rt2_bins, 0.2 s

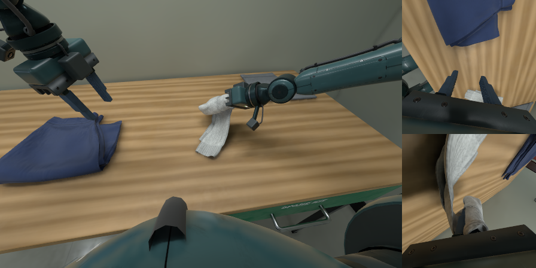R 530 -131 886, 54 64 -55, -41 76 50, 3. L 434 180 986, 10 -15 -98, 90 -41 15, 50. Base. Head -9 46. Camera 109 -12 1191, 69 -11 -72, -15 -99 0

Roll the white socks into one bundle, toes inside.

0 130 126 129 143 145 113 254 128 128 128 128 128 128 138 128 128 128 128 128
